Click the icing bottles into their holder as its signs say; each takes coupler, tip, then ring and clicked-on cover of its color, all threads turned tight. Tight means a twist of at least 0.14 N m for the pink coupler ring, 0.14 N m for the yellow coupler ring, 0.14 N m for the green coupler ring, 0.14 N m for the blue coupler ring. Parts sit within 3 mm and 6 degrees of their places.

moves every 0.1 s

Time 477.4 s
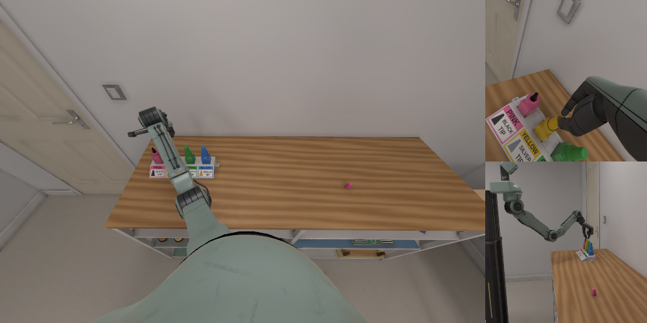C550 R402640399500600500465500594000t520544649i522569650m508552590r487548579e458624309 E505550

Rt500504500i500496500
Rt500504500i500496500
Rt500504500i500496500
R500500499t500503499i500497499m500500499
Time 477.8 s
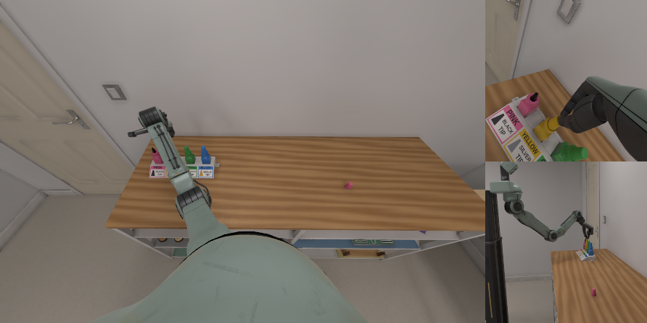C550 R402640399500600500465500594000t520548649i522565651m508552590r487548579e458624309 E505550

Rt500507498i501493498m500500496r500500497
R500502499t500505499i501495499r500500496
R500505499m500500496
R500509500m500500496r500501497
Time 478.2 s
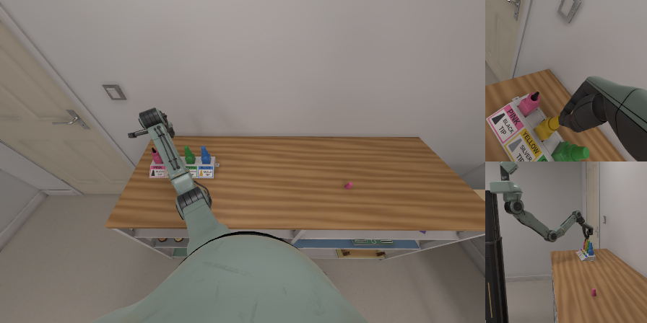C550 R402641399500600500465500594000t519549649i522564651m508552585r487548575e458625309 E505550

R500511500t501507498i501493498
R501514500t501508497m500500497r500501497
R500517501m500500497r500501497
R500518501t501507498m500500497r500501497
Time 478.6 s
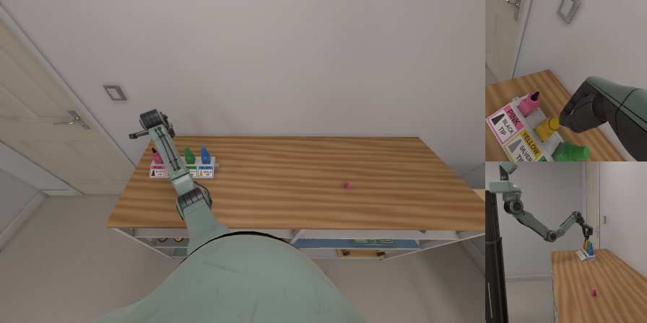C550 R401642400499600501465499594000t519549649i522564651m508552580r487550572e458625310 E505550

R500518501i501493497m500501497r500501498
R500518501r500501498
R500517501
R500513501
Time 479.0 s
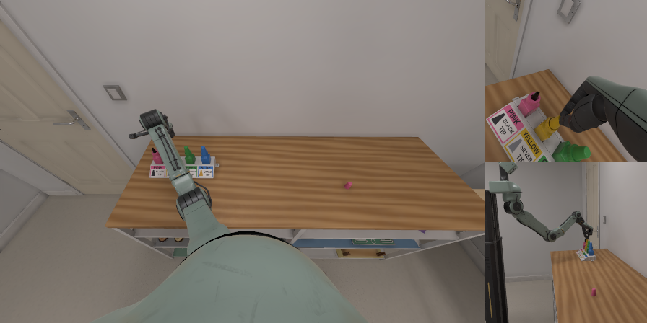C550 R401642400499600501465499594000t519550649i522564650m508553578r487551569e458625310 E505550

R500507501i501492498
R500501501
R500496501
R501495500
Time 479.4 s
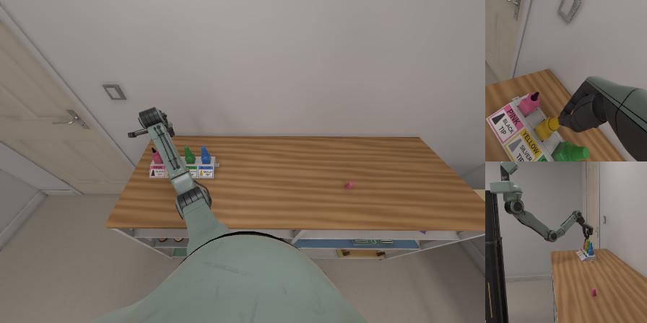C550 R402641399500600500465500594000t519549649i522563651m508553578r487551569e458624309 E505550

Rt501507498i501494498m500500501r500499501
hold
Rm500500502r500499502
Ri501493498
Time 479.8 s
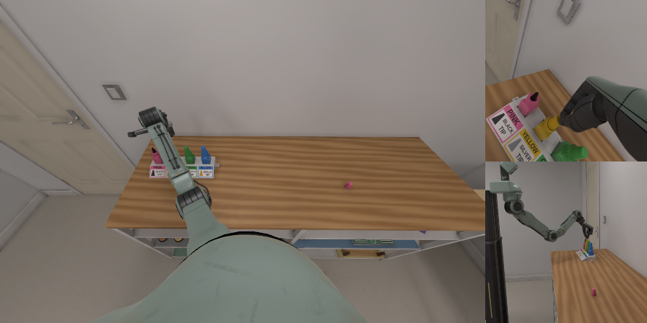C550 R402640399500600500465500594000t519549649i522564651m508553580r487550571e458624309 E505550

hold
R503498499t501502499i501498499m500499501r500500501
R507495499t501489500i499511500m500499505r500499504
R515495498500502500500t500476500i497523500m500500507r500499507
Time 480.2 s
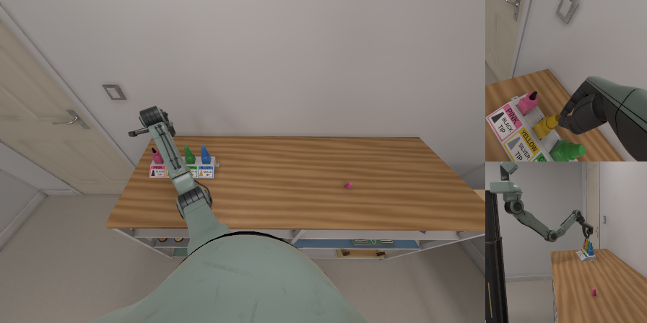C550 R404639398500600500466500594000t520543649i522569651m508552584r487549574e459625309 E505550

R524496496t500476500i497524500m500500507r500499507
R534497494500503500500i498515499m500500503
R542497493500504500500m500500502
R549499492500504500500
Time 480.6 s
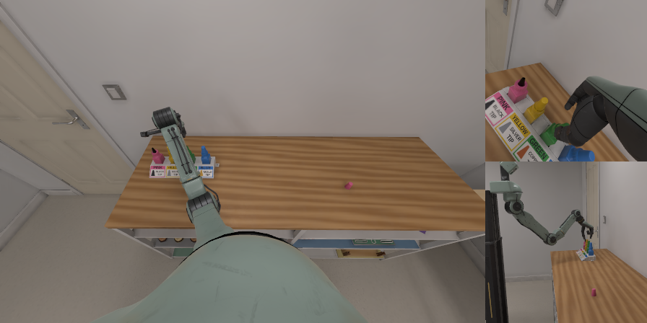C550 R420638396500600501471499596028t520523649i519589650m508553589r487549580e466630307 E505550

R552500492499504500500t500499500
R554501492499504500500
R554501492499504499500
R554502491499505499500
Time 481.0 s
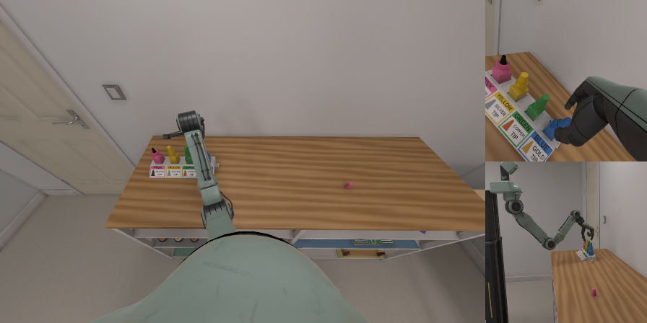C550 R444638392499600501477499597029t519523649i519589650m508553589r487549580e477637304 E505550

R554502491499505499500
R554503491499505499500
R554504492500504500500
R555506492500504500500
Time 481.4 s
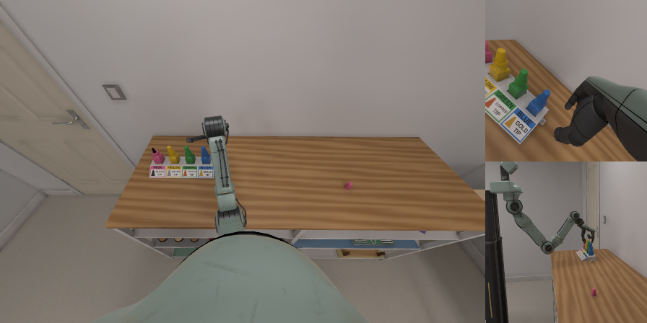C550 R468639389499600501484499599029t519523649i519589650m508553589r487549580e489643301 E505550

R554506491499505499500
R554506491499505499500
R553507492499504499500
R554508492500505500500
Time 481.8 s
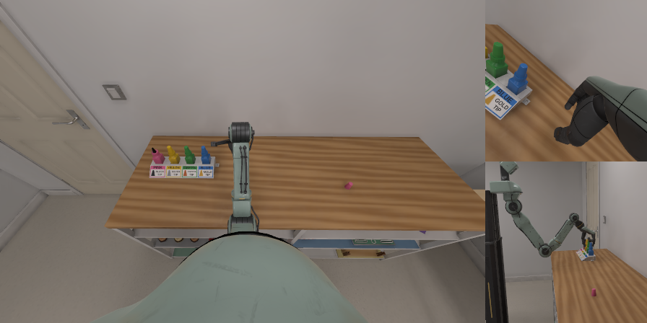C550 R492642385500600500490500600029t519523649i519589650m508553589r487549580e500647297 E505550

R554508491500505500500
R554507491500505499500
R553507491499505499500
R553508492499504500500
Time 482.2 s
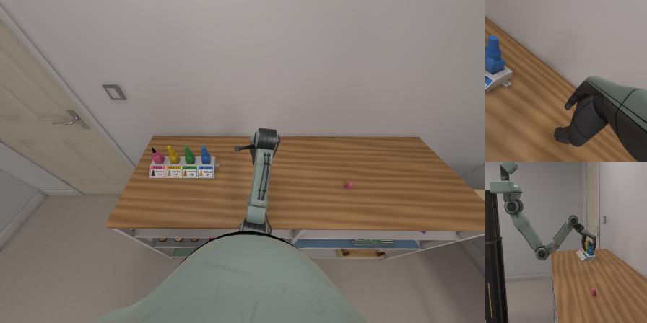C550 R516646382499600500498500600029t519523649i519589650m508553589r487549580e510649292 E505550

R553509492500504500500
R554508491500505499500
R554508491500505499500
R553508491500505499500
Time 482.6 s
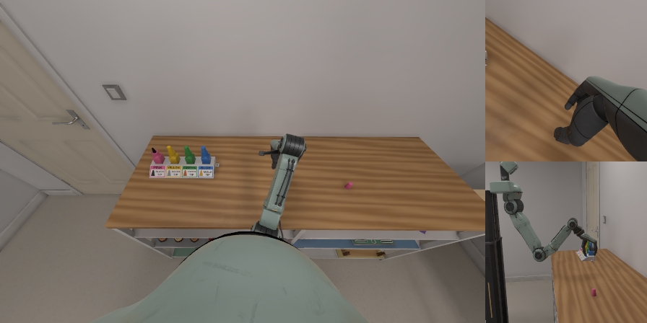C550 R540649378499600500505500600029t519523649i519589650m508553589r487549580e519649289 E505550

R554508491500505499500
R554508492500504500500
R554508492500504500500
R553508492500505499500
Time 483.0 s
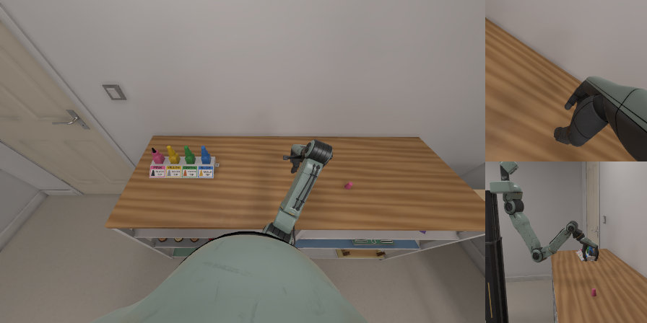C550 R564653375499600500511500599029t519523649i519589650m508553589r487549580e528648287 E505550

R553508491500505499500
R553508491500505499500
R554508491500505499500
R554509491500505499500
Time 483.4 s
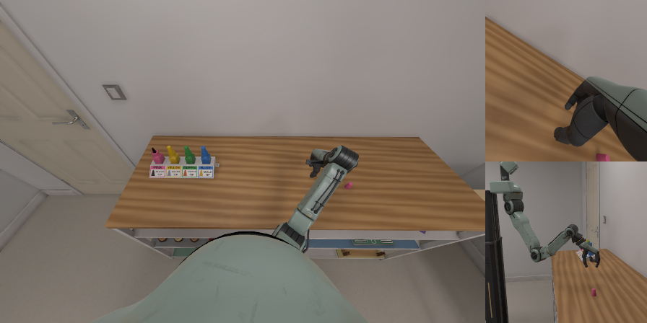C550 R588657371499600500519500598029t519523649i519589650m508553589r487549580e538645286 E505550

R553508491500505499500
R553508492500505499500
R553508492501504499500
R553508492501504499500
